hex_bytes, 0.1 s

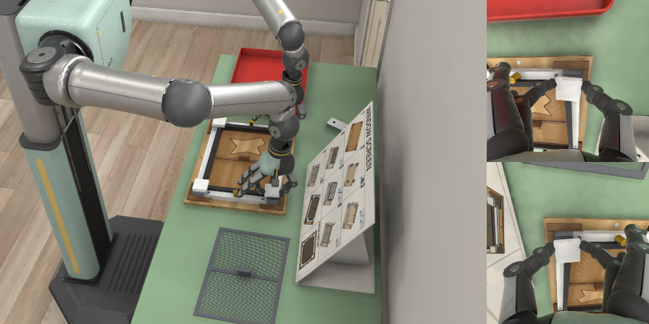R 76 1121 1049, -9 100 0, -100 -9 3, 35, tips 0 -28 145, 23 85 141, 0 24 146, -23 85 141. L 123 1122 1346, -9 100 3, 96 10 -27, 34, tips 0 28 145, 23 -86 141, 0 -24 146, -23 -86 141. Base. Camera 2025, 0 69 72, 100 0 0

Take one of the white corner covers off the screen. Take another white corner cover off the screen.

7F980B7B48007F7886D858008008008008008008008008008008008007F97F17B17FD7F5783D86800800800800800800800800800800800800800800800
